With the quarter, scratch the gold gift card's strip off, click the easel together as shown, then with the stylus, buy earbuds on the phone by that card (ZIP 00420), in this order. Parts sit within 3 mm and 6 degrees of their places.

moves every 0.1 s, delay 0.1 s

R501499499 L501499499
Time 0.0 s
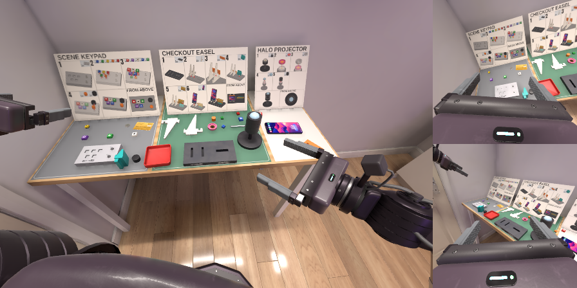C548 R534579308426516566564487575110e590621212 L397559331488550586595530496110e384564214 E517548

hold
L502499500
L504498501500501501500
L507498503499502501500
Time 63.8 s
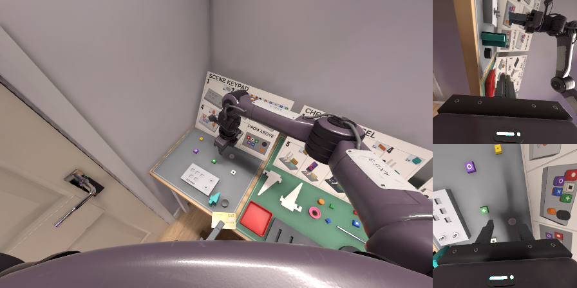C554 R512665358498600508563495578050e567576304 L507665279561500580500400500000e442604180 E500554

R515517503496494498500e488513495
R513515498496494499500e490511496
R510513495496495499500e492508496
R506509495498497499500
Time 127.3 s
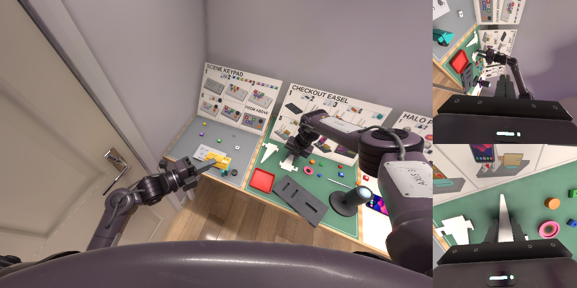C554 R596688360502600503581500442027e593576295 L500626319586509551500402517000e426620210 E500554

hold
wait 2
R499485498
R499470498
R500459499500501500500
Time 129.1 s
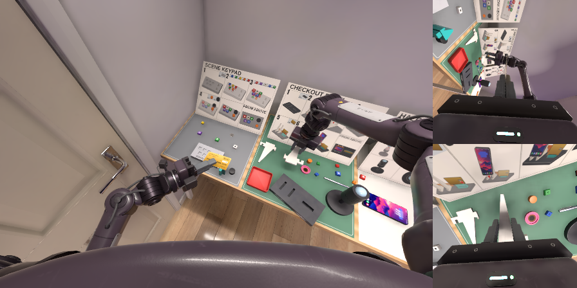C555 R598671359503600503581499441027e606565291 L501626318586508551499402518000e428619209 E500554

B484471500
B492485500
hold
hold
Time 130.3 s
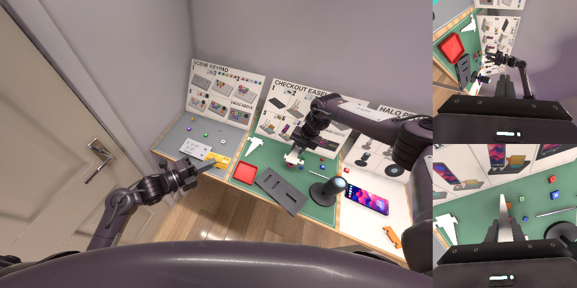C554 R596671360502600503581500441027e602566293 L500626319586509551500402517000e425620210 E500554

R483484472507493506500e541498463
R481479466511491508500e545497451
R476478465513488510500
R472479465516486511500
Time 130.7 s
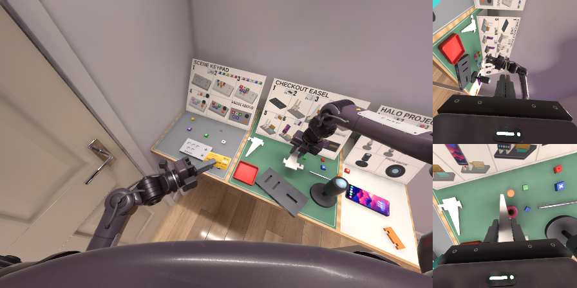C554 R591666350494599512586511450027e617565278 L500626319586509551500402517000e425620210 E500554

R470481466518484512500
R469483469521483512500
R471485472523483511500
R473487474525483510500
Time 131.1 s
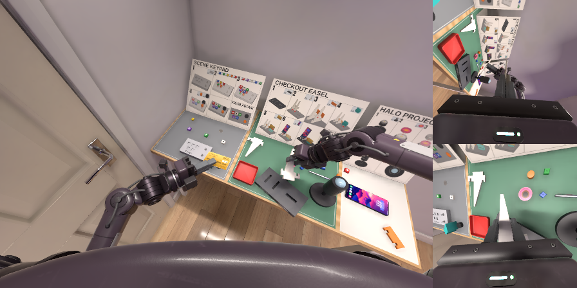C554 R579658336473590534591536477027e630560254 L500626319586509551500402517000e425620211 E500554

R475489477527484509500
R477491481528486509500
R479493485528487508500
R482496488529488506500
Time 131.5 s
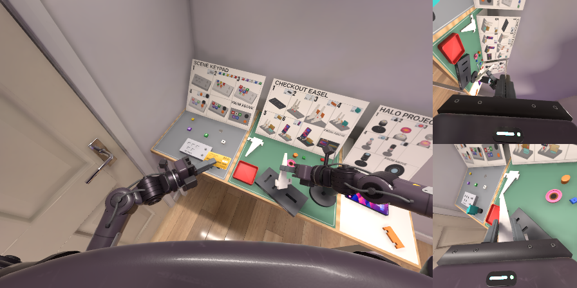C554 R568653327451566556585550516027e632556240 L500626320586509551500402517000e425620211 E500554

R484498492530490505500
R488500497531492505500
R491503502531493504500
R496508510530495504500e481549530
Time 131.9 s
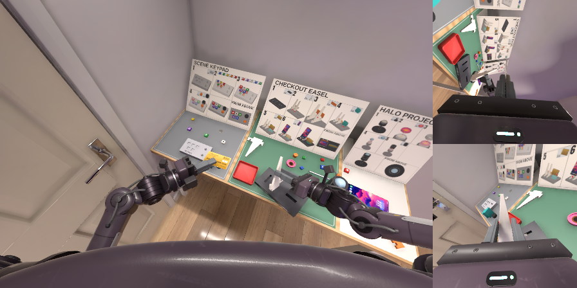C554 R561652324437533570576542549027e631564245 L500626320586509551500402517000e425620211 E500554

R500512518527497504500
R501515518521498503500
R501519511513499501500
R500515505506500501500 L499499498
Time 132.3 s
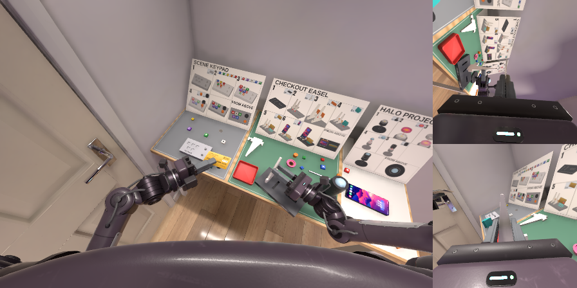C554 R561657330431500573571523567027e620586255 L500626320586509551500402518000e425620211 E500554

hold
hold
hold
hold
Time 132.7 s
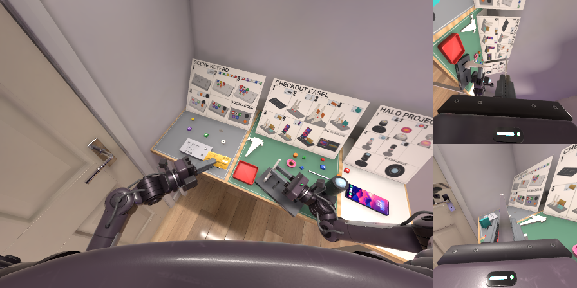C554 R562661332431496572571520568027e616594256 L500626319586509551500402517000e426620211 E500554

hold
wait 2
R501500498
R502501498501501500500
hold
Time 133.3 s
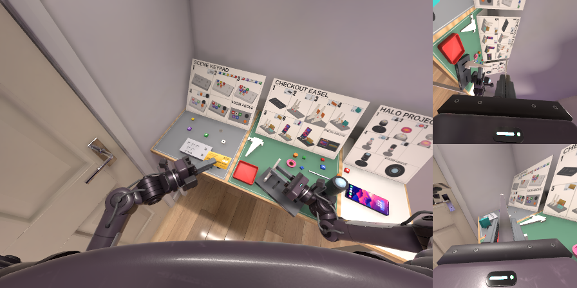C554 R562661332431496573571520568027e616594256 L500626320586509551500402517000e426620211 E500554

R500500499
R500501499
R499503499
R499505499
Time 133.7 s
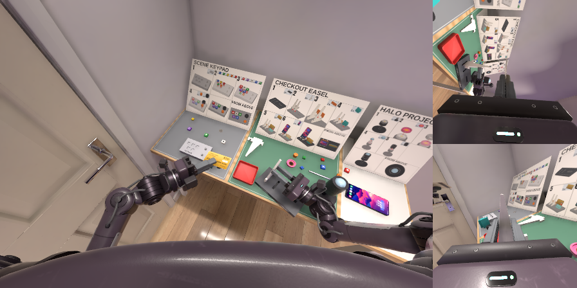C554 R563662332432495573571519568027e615595256 L500626319586509551500402517000e426620211 E500554

R499505499e496506495
R499505499
R499506498
R499504499
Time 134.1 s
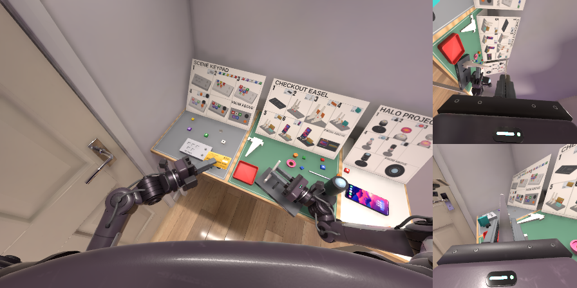C554 R563665332432495573571519568027e613598254 L500626320586509551500402517000e425620211 E500554

hold
hold
hold
R499501499
R499503499
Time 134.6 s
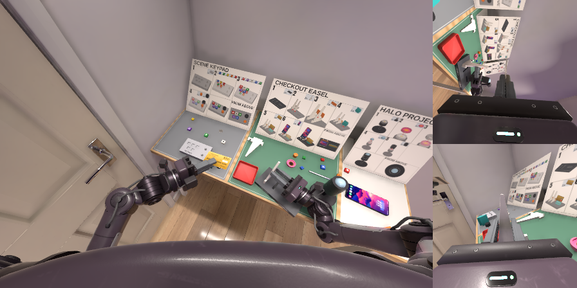C554 R563666332432495573571519567027e612599254 L500626319586509551500402517000e426620211 E500554

R499504499
R499506499
hold
hold
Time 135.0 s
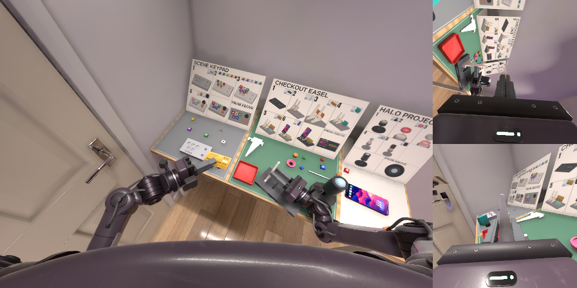C554 R563667332432494573571519568027e610601254 L500626320586509551500402517000e426620212 E500554

hold
R499502498
R500499498498500498500
R500498497
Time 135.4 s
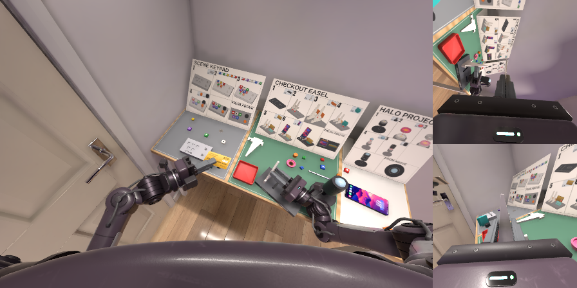C554 R563667332432494573571519568027e610601254 L500626320586509551500402517000e426620212 E500554

hold
hold
hold
R499494499
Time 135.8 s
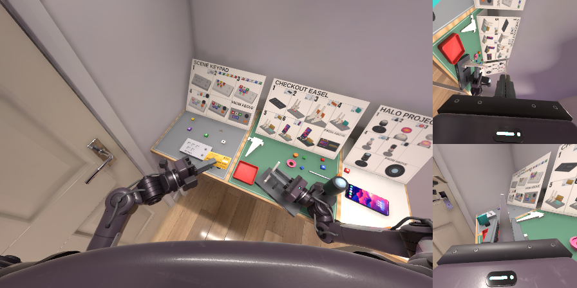C554 R563666332432496573572519567027e612599254 L500626319586509551500402517000e425620211 E500554

R499489499
R499487499
R499488499
R500492499
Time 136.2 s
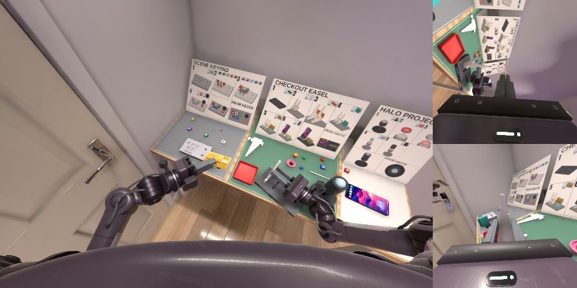C554 R563663331432496573571519567027e615595254 L500626319586509551500402517000e425620211 E500554

hold
hold
hold
hold
R499500499
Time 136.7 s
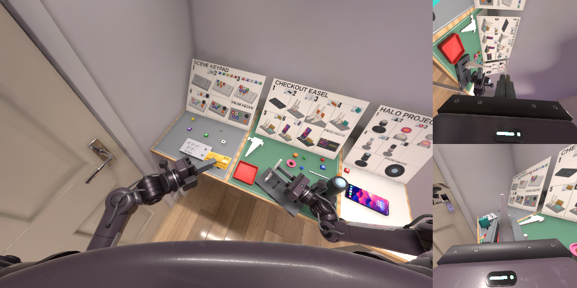C554 R563661332432496573571519567027e616594254 L500626320586509551500402517000e426620211 E500554

R499502499
R499503499
R499504499
R499504499
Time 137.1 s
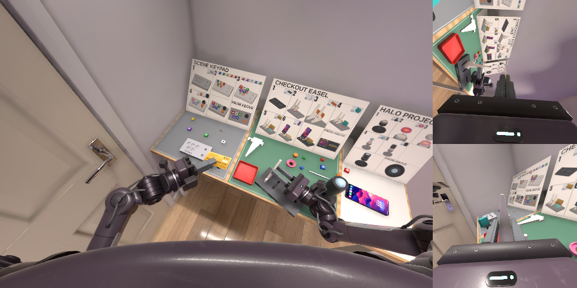C554 R563663332432496573571519567027e615595254 L500626320586509551500402517000e426620211 E500554

R499504500
R499505500
R499506499
R499504499
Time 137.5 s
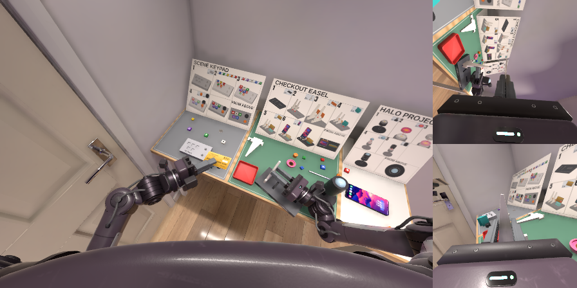C554 R563665332432496573571519567027e613597254 L500626320586509551500402517000e426620211 E500554

hold
hold
hold
R499501499
R499504499
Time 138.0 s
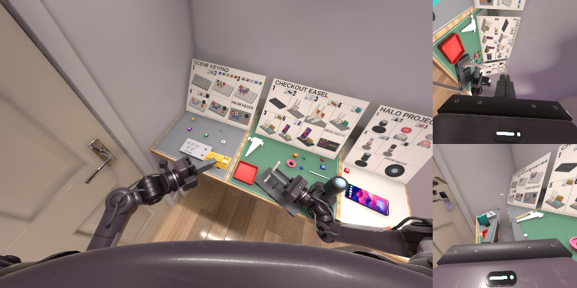C554 R563666332432496573571519567027e612599254 L500626320586509551500402517000e426620211 E500554

R499506499
R499507499
hold
hold
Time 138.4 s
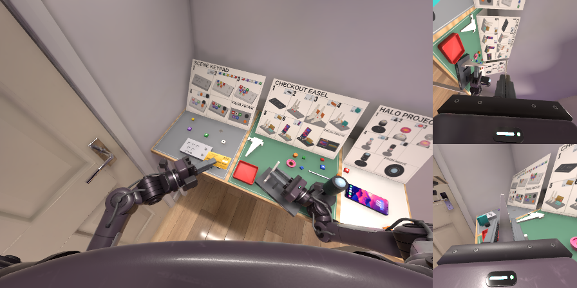C554 R563667333432494573571519568027e610601254 L500626320586509551500402517000e426620212 E500554

R499507499
hold
hold
R499502499
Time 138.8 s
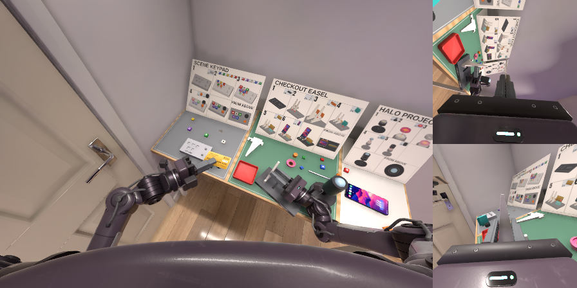C554 R563667333432494573571519568027e610602254 L500626320586509551500402517000e426620212 E500554

R499499498
R499498498
hold
hold
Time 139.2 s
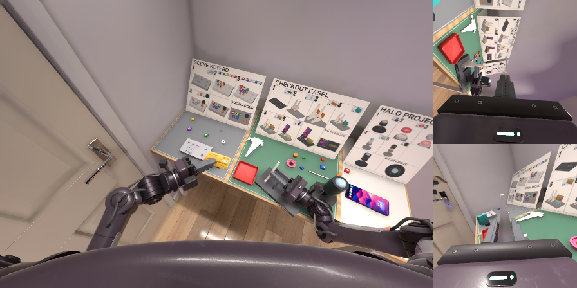C554 R563667331432496573571519567027e612599253 L500626320586509551500402518000e425620211 E500554

hold
hold
R499499499
R499500499500500500522
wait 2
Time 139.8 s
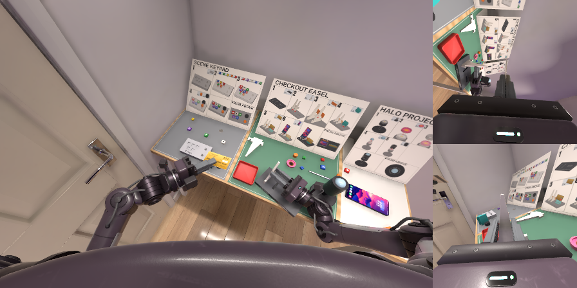C554 R563667332432496573571519567027e612599254 L500626319586509551500402517000e426620211 E500554

hold
hold
hold
hold
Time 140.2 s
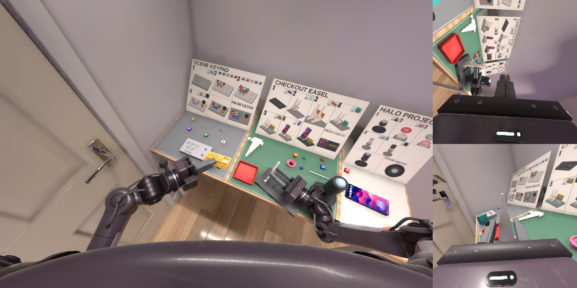C554 R563667332432496573571519567045e612600254 L500626320586509551500402517000e426620211 E500554

hold
R501498497
R508496489
R517493480e511493483
